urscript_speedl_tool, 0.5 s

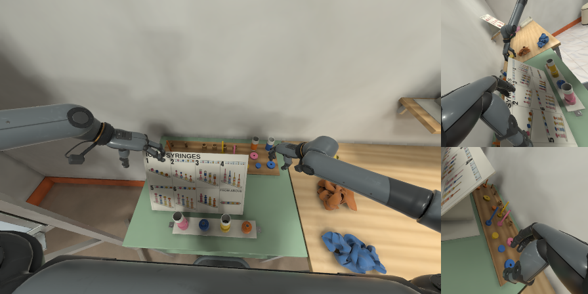R 256 616 395, -1 100 -1, -57 0 82, 45, tips 17 16 124, 26 77 125, 6 78 124, -13 40 67. L -260 470 308, 0 100 0, -96 0 -29, 96, tips 17 12 122, 29 -106 123, 6 -107 125, -13 -40 66. Base. Camera 785, 0 79 62, 100 0 0

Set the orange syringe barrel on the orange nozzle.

speedl(in_tool([-0.090, 0.250, 0.024, 0.01, 0.00, 0.17]), a=5) # right
rq_move(134) # right
set_thumb([0.000, 0.000, 0.000]) # right
set_index([0.000, 0.000, 0.000]) # right
set_middle([0.000, 0.000, 0.000]) # right
set_ring([0.000, 0.000, 0.000]) # right
speedl(in_tool([0.000, 0.000, 0.000, 0.00, 0.00, 0.00]), a=5) # left
rq_move(0) # left
set_thumb([0.000, 0.000, 0.000]) # left
set_index([0.000, 0.000, 0.000]) # left
set_middle([0.000, 0.000, 0.000]) # left
set_ring([0.000, 0.000, 0.000]) # left
set_base([0.000, 0.000, 0.000])
